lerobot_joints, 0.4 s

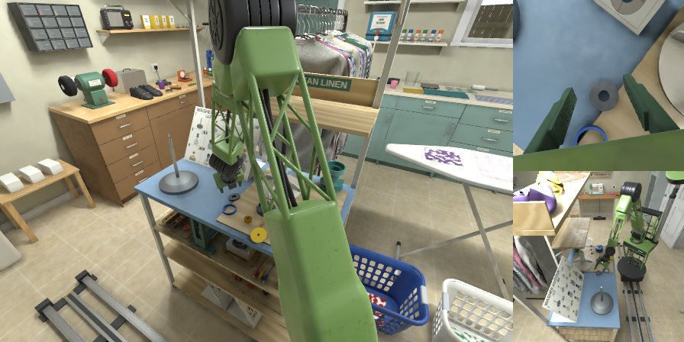R joints -6 33 123 57 -12 -59, 829 38 59, 53 -12 -84, 6 -98 17, 70. Torso joints 566. Base. Head -17 33. Camera 25 169 667, 80 -25 -55, -29 -96 0
{"j1.pos": -5.9, "j2.pos": 32.7, "j3.pos": 122.7, "j4.pos": 56.8, "j5.pos": -11.9, "j6.pos": -59.2, "grip.pos": 67, "t1.pos": 565.7, "forward.pos": 0.0, "left.pos": 0.0, "turn_left.pos": 0.0, "pan.pos": -17.1, "tilt.pos": 33.1}

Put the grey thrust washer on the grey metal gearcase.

{"j1.pos": -5.0, "j2.pos": 34.6, "j3.pos": 124.8, "j4.pos": 33.7, "j5.pos": -15.1, "j6.pos": -35.8, "grip.pos": 59, "t1.pos": 565.6, "forward.pos": -0.1, "left.pos": 0.0, "turn_left.pos": 0.0, "pan.pos": -17.1, "tilt.pos": 33.1}
